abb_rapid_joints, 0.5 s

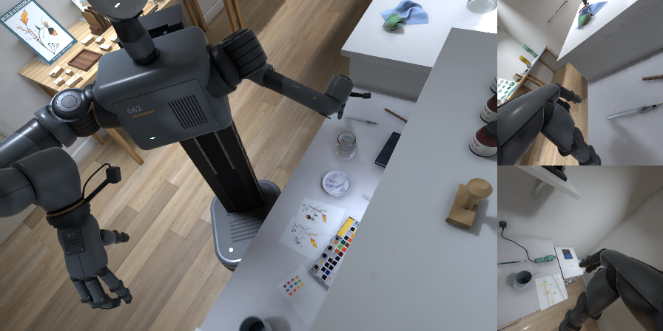R joints 76 69 -42 116 -107 94 -121, 494 -107 1258, 0 0 -100, 100 0 0, 96, tips 17 -13 122, 29 106 123, 6 107 125, -18 107 121. L joints -58 -2 33 122 0 -98 116, -88 521 863, -4 -5 -100, 95 -31 -2, 68, tips 17 11 122, 29 -103 125, 6 -44 75, -13 -40 66. Torso joints 756. Base. Camera 710 230 1796, -56 -9 -82, 17 96 -22
T_ROB_R: MoveAbsJ [75.5,69.4,-41.7,116.0,-106.6,94.0,-120.7], vmax, fine, tool0;
T_ROB_R: g_MoveTo 96.0;
T_ROB_R: Set_thumb [16.8,-12.7,121.9];
T_ROB_R: Set_index [29.1,106.0,123.5];
T_ROB_R: Set_middle [5.6,107.0,124.6];
T_ROB_R: Set_ring [-18.0,106.8,121.1];
T_ROB_L: MoveAbsJ [-57.7,-1.9,32.5,121.8,-0.1,-97.5,116.5], vmax, fine, tool0;
T_ROB_L: g_MoveTo 68.2;
T_ROB_L: Set_thumb [16.6,11.5,122.1];
T_ROB_L: Set_index [28.7,-102.9,124.5];
T_ROB_L: Set_middle [5.6,-43.6,74.6];
T_ROB_L: Set_ring [-13.1,-40.4,66.3];
Set_torso [756.1];
Set_base [0.0,0.0,0.0];

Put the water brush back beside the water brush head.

T_ROB_R: MoveAbsJ [75.8,69.3,-41.6,115.9,-106.5,94.2,-120.7], vmax, fine, tool0;
T_ROB_L: MoveAbsJ [-66.9,-3.1,28.7,132.3,3.1,-100.1,119.0], vmax, fine, tool0;
T_ROB_L: g_MoveTo 69.2;
T_ROB_L: Set_thumb [16.7,13.2,122.3];
T_ROB_L: Set_index [28.5,-105.0,123.8];
T_ROB_L: Set_middle [5.6,-43.6,74.7];
T_ROB_L: Set_ring [-13.3,-40.2,65.9];
Set_torso [754.7];
Set_base [-0.1,0.1,0.0];
